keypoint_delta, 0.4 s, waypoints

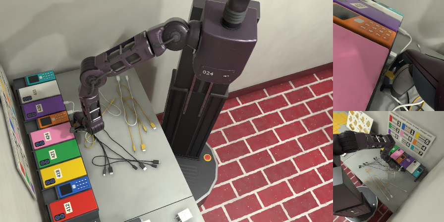R -222 1428 782, -32 95 -7, -31 -4 95, 8, tips 14 25 90, 15 55 91, 5 37 60, -8 34 53, -18 33 48. Base. Camera 1450, 11 84 53, 99 -12 0

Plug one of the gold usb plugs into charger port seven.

R521508518490492477482494485t501497501i500502500m500501502r500500501l500500501 B500500500
